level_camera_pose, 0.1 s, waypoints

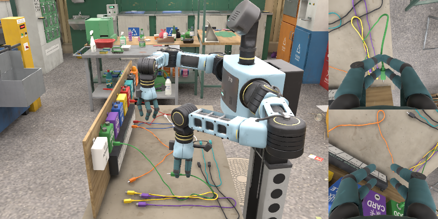R -80 546 1191, -2 100 -1, 53 0 -85, 30, tips 19 -23 131, 19 23 131, -19 24 131, -19 -23 131. L 57 610 842, -2 100 1, -17 0 -98, 0, tips 18 2 130, 19 -7 131, -19 -11 131, -19 10 131. Base. Camera 1657, -1 40 92, 100 1 0
R480637548498600499553500415030t500500500i500500500m500500500r500500500 L514653460498600501483500402000t500500500i500500500m500500500r500500500 B500500500

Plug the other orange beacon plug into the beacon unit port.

R480637547498600499552500415030i500500501m500500501r500499500 Lt501465469i500548447m500548451r500453451 B500501500
